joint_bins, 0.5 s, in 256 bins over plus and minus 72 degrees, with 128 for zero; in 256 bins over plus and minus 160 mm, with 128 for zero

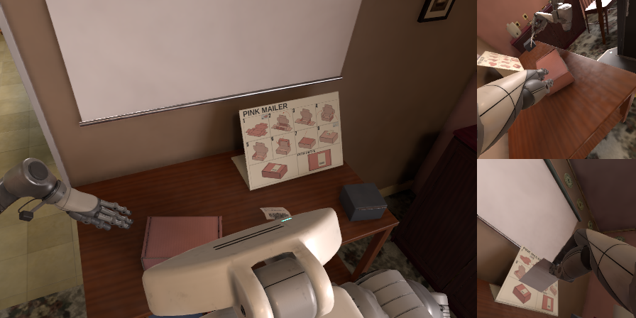R joints 2 47 -57 120 -84 -88 103, 470 -278 930, 88 -35 -32, 29 -15 95, 0, tips 17 44 134, 18 55 135, 7 48 67, -11 46 60. L joints 63 57 -72 70 -57 71 91, 628 233 892, 1 4 -100, 23 97 4, 38, tips 30 -104 102, 29 -155 105, 4 -161 116, -19 -156 105. Torso joints 710. Base. Camera -57 100 1745, 67 -30 -68, -36 -93 6

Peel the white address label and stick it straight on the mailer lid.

140 94 120 114 121 124 106 0 128 128 128 128 128 128 128 128 128 128 128 128 131 121 126 130 125 124 137 90 128 128 128 128 128 128 128 130 130 128 128 128 128 128 128 128
